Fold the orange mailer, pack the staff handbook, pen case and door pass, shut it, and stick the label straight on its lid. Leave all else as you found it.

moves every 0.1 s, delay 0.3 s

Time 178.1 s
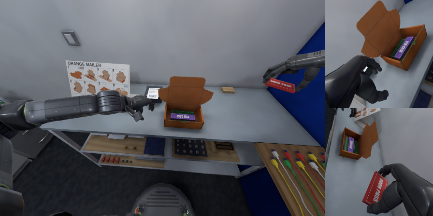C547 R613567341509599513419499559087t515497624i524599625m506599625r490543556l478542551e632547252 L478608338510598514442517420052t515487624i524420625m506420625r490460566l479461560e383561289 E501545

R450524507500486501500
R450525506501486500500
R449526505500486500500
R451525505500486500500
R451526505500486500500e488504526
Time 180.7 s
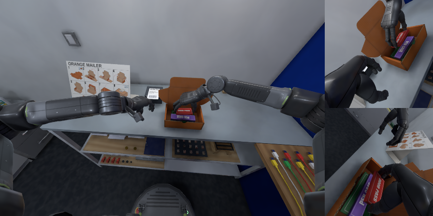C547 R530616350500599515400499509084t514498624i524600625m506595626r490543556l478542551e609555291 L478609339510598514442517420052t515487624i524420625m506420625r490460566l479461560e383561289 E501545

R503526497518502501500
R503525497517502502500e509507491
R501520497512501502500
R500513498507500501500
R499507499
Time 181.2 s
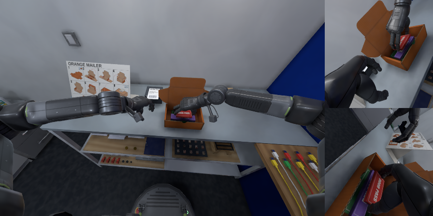C547 R531625351500593536401495511084t514498624i524600625m506595626r490543556l478542551e613558287 L478609338510598514442517420052t515487624i524420625m506420625r490460566l479461560e383561289 E501545

R499505499501500500500
R500502499
hold
hold
R500500499t503518501i498485502
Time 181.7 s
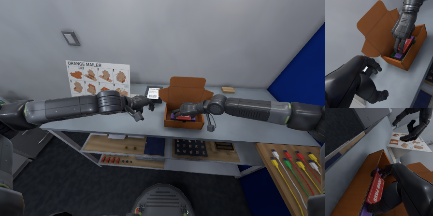C547 R530629351499591542401494511084t514498624i524600625m506595626r490543556l478542551e614560286 L478608338510598514442517420052t515487624i524420625m506420625r490460566l479461560e383561289 E501545

hold
Rt502509501i499492501m500499500
Rt499500500i500501500m500501500
Rt500499500
Rt500498500i500501500m500502500
Rt500498500i500501500m500503500
Rt500497500i500502500m500504500
Rt501492499i500505499m501510500r500500503l501498502
Rt503492499i500503500m501510500r500499504l500499503
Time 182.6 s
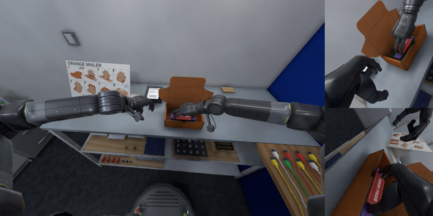C547 R530629351499591542401494511088t513496624i524602625m506596625r490543556l478542551e614560286 L478609338510598514442517420052t515487624i524420625m506420625r490460566l479461560e383561289 E501545

Rt503493498i499500500m501506499r500497504l501498505
Rt502498500m500501500r500498505l500499503
Rm500498500r500500504
Rr500500504l500500502
Rt501501500r500500503
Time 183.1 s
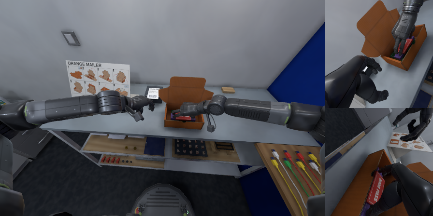C547 R530629351499591542401494511096t515487623i524604624m507606625r490540561l479540556e614560286 L478608338510598514442517420052t515487624i524420625m506420625r490460566l479461560e383561289 E501545

Rt501502501
Rl500500502
Rr500500501
Rt501502500
Rl501499501
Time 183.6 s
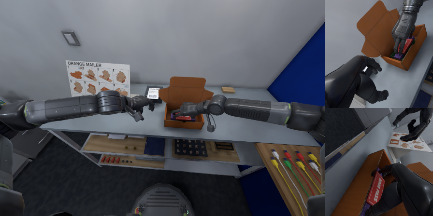C547 R530629351499591542401494511096t515488623i523604624m507605625r490540565l478540558e614560286 L478608338510598514442517420052t515487624i524420625m506420625r490460566l479461560e383561289 E501545

hold
Rt500501500
R500497499
R500493498t500502500
R501485498498500500500t500501501
R504476497494500499500t500499501
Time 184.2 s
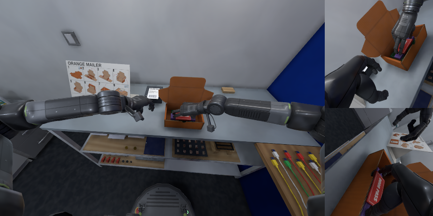C547 R531629351499591542401494511096t515489623i523604624m507605625r490540566l479539560e614560286 L478608338510598514442517420052t515487624i524420625m506420625r490460566l479461560e383561289 E501545

R509468496489499499500
R514463494486498499500t500499500
R512468495488498499500
R507482497
R502495498498500500500
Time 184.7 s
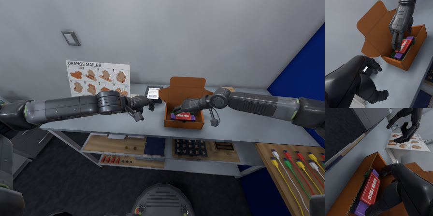C547 R533619349499595532401496511096t515490623i523604624m507605625r490540566l479539560e615555284 L478608338510598514442517420052t515487624i524420625m506420625r490460566l479461560e383561289 E501545

hold
hold
R514481496499505505500t500502501i500494501m500498500e512494485 L509498488506500496500t500497500i500503500m500503500
R530464494498510510500t500508501i500488501m500492500 L519497478512500492500t500491500i500508500m500509500
R541458496498513513500t500512501i500485501m500488500 L529499478515500490500t500496500i500502500m500502500
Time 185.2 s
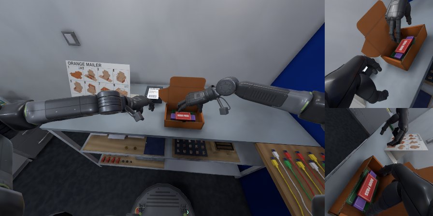C547 R536613348499597524400497510096t515489623i523604624m507605625r490540566l479539560e616554284 L478609338510598514442517420052t515487624i524420625m506420625r490460566l479461560e383561289 E501545

R545464500498513514500t500512500i500487500m500488500 L534503485515500489500t501484497i499508499m500507498r500500498l500500498
R549471510498514514500t500509500i500488500m500488500 L537507493515500489500t500498500i500504500m500503500r500500501l500499500
R550479518497513513500i500488500m500488500 L536509498515500489500t500497500i500505500m500505500r500500501l500500501
R550489524497513513500t499503498i500488500m500488500e506505487 L536510499515500489500t500496500i500503500m500502500r500500501l500500501e527543505
R548497528498513513500t499508500i500488500m500488500e502506495 L534512500515499489500t501479495i499510498m500509497r500500497l500500498e528542502
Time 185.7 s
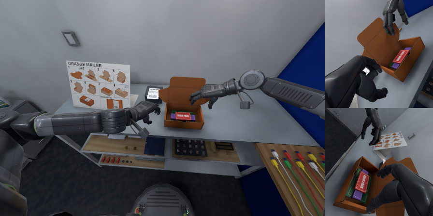C547 R552597347485596523406479528073t515502627i523587625m507592625r490540566l479539560e627554268 L491609332524591534447542426034t516476623i523427625m506427625r490460565l479461559e388576291 E501545

R544507532498513512500t500512500i500495500m500488500e498510505 L533516501513499491500t500498500i500502500m500501500r500500499l501500500
R537516535498511511500t500512500i500495500m500495500e493513514 L530520501511500492500t499506501i501498500m500499501r500500501
R524528535499507506500t500510500m500495500e488517522 L519521501507500495500r500500502l500500501
R510536532t500499500i500499500m500499500e483524528 L506521500
R487539519t501508499i500494499m500492498r500500499l500500499 L499516500
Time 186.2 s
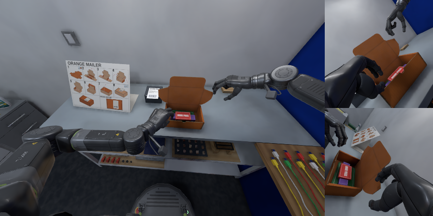C547 R577594361468592524423460549045t515513625i523572625m506574626r490540566l479539560e627558266 L510615333539574554457567439017t516466622i523434625m506433624r490460565l479461559e402597291 E501545

R471536505t500502500i501500500m500498500r499500500l500501500 L498513499
R476522498t500506500l500500501e496517503 L499512498
R489508497t500507499i500499500m500499500l500500501e499509500 L499512498
Rt500502500i500501500m500501500 L499510499
L499511500
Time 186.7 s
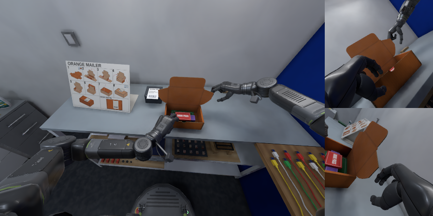C547 R575613372466591524426458553032t515521624i524568625m506568625r490540566l479539559e621568274 L514625333541571557459571442031t515476624i524430625m506430625r490460566l478461559e404604287 E501545

L499511500
Rt500499500 Li499504500m500505500
L500509501m500507499
Li499507500m500508499
Lm500509499
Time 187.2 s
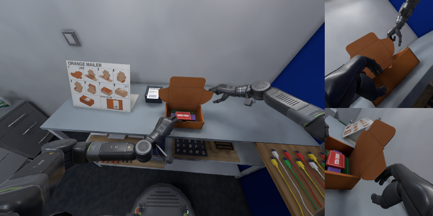C547 R574613372466591525426458553031t515524624i524570625m507569625r490540566l479539560e622569275 L514627333542569559460572444036t515476624i524426625m506425626r490460566l478461559e404605286 E501545

Li500508499m500510499
Li500508499m500511499
R499500502 Li500509499
Lm500512498
Li499509499
L500510500i499509498m500512497
Li499509498m500512497
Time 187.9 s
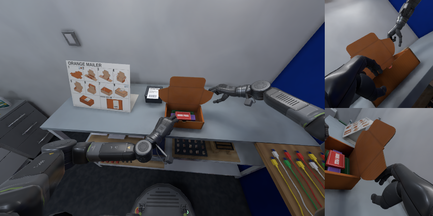C547 R574613372466591525426458553031t515523624i524570625m507569625r490540566l479539560e621569275 L514626333542569559461573444034t515477624i524428626m506427626r490460566l478461559e404605286 E501545

Li499509498m500513497
R497500500 Li499509498
R493502498500499500500 Li499509498
R492503492500501501500 Li499509498m500513497
R496502483501507501500
R499500475502512502500 Lm500513496
R496501469503515503500 Li499509497
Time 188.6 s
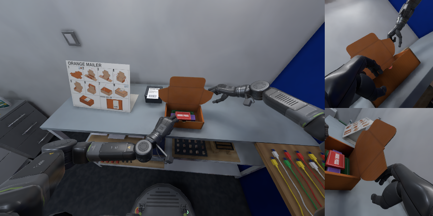C547 R572614371466591525426458552031t515523624i524570625m507570625r490540566l479539560e622569274 L514626333542568560461573444032t515477624i524429626m506429626r490460566l478461559e404605286 E501545

R491502469503515504500 Li499509498
R487504472504514504500
R483503478505511504500i500499500
R479501484506509505500
R477498489505508504500
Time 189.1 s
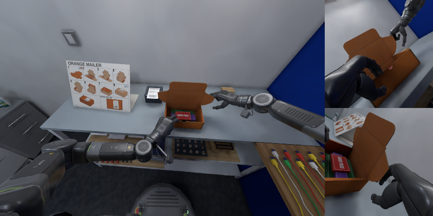C547 R570615359469588536442452566032t515523624i524571625m507570625r490540566l479539560e631565257 L514626333542568559460573444030t515476624i524431625m506431625r490460566l478461559e404605286 E501545

R475495494505507503500e496476515 Li499506499
R474493500504507502500e495482517 Lm500510497
R473495504503506502500e492492521
R474495509503504501500e490495524 Li499506499m500510497
R477494513502503500500e488493526
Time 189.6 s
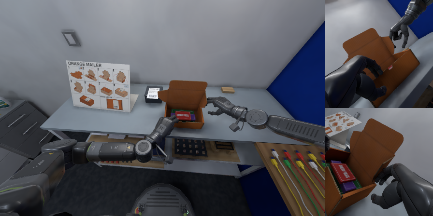C547 R560614352469581549457442569031t515524624i523569625m507570625r490540566l479539560e630557259 L514626333542568559460573444030t515476624i524432625m506431625r490460566l478461559e404605287 E501545

R480494516501503500500
R483496520
R486497522500502500500m500503501 Li499506499
R491498521
R495499517m500504501
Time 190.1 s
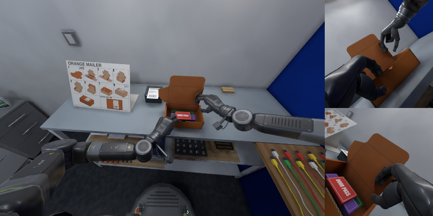C547 R549611358471579554464438570030t515524624i524569625m506568625r490540566l479539560e625554271 L514626333542568559460573444031t515476624i524431625m507430625r490460566l478461559e404605286 E501545

R499500511
R500500502m500504501 Lm499511497
R500498489m500504501
R500495476
R503491468
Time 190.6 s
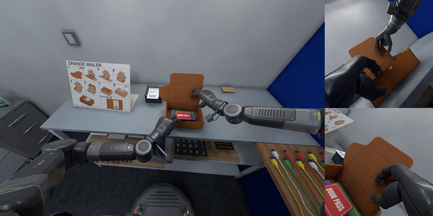C547 R546610365472579555464438570031t515524624i524569625m506569625r490540566l479539560e622553277 L514626333542568559460573444031t515476624i524430625m507430625r490460566l478461559e404605286 E501545

R503493463501500500500 L499508500
R501501462503501501500 L499498500
R497510462505502502500 L497487500m500511497
R492513463507502503500m500498499 L492478497
R488514465507502504500 L483476497i500497501m500503499e484483502
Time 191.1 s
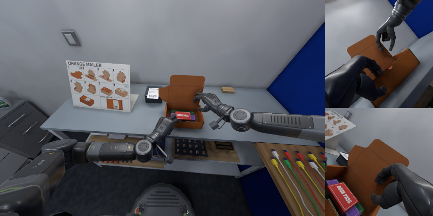C547 R547608350472578556465437569032t515524624i524569625m506572626r490540566l479539560e628553266 L514626333542569559460572444031t515476624i524430625m506430625r490460566l478461559e404605287 E501545

R486518467e500522498 L468482503i501495501m500493502e470478494
R487522474m500499500 L456490514500502501500i501495501m500491503e460472487
R492523486 L452494524498506503500m500492502e457463485
R496520496 L456494530496510505500i500498500e462456489
R499516500 L459494536495511506500i500499500
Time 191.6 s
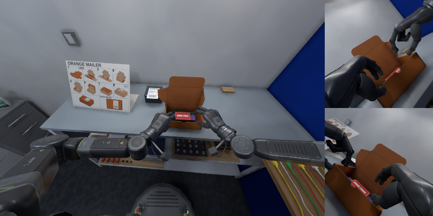C547 R542616332470571564470430565031t515524624i524569625m506570625r490540566l479539560e629564262 L505617333541571557459571442027t515476624i523432625m506436624r490460566l478461559e393595285 E501545

R500513501500500500500e498510501 L464496539494512507500
R500513500e499511499 L467495543494512507500
R500513500e498511500 L472495546494512506500
R500513499e498507502 L478496548494512506500
R500514500 L485497551495512506500
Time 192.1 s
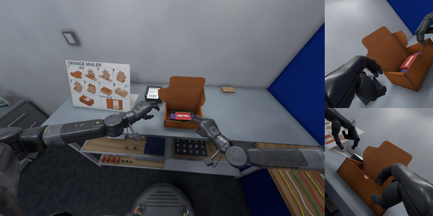C547 R541625330470571564470430564031t515524624i524569625m506570625r490540566l479539560e628569264 L484615350543579544442561446031t515476624i524430625m506430625r490460566l478461559e380572283 E501545

Rm500495499 L499497551495512506500
Ri500493499m500493499 L515498545494512507500
Ri500492499m500491498 L534497528494512507500
Ri500491499m500490498 L540498512495510506500
R499511500i500490499m500489498 L527499502498506504500
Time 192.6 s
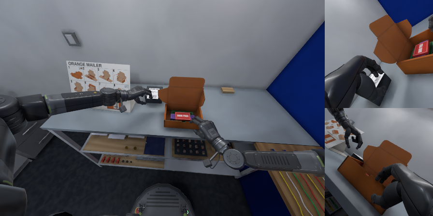C547 R541627331470569566471427562037t515524624i524575626m506576626r490540566l479539560e627571264 L477614375542587527426550455031t515476624i524430625m506430625r490460566l478461559e396554300 E501545

Ri499489499m500488498
Ri499488499m500487498
Ri499487498
Ri499487498m500486497
Ri499487498
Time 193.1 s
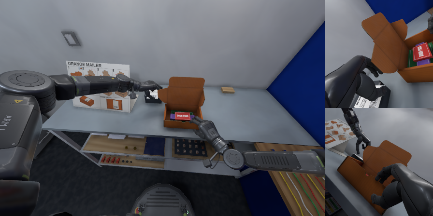C547 R541626331469568567472427562036t515523624i524574626m506574626r490540566l479539560e627571264 L489613380538591518418542462031t515476624i524430625m506430625r490460566l478461559e408550307 E501545

Ri499486498m500486497 L500501501
Rm499486496 L500502502
Ri498486497m499485496 L500502503
Ri498485497
Ri498485496 L500500501
